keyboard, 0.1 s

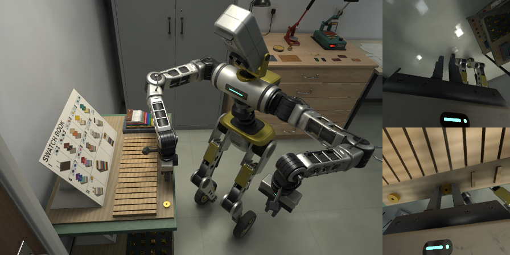R -59 889 717, 0 100 0, -9 0 100, 25. L 294 737 468, 0 100 0, -72 0 70, 14. Base. Camera 915, 3 65 76, 100 -5 0

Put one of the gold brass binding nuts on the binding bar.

R> r8 x7
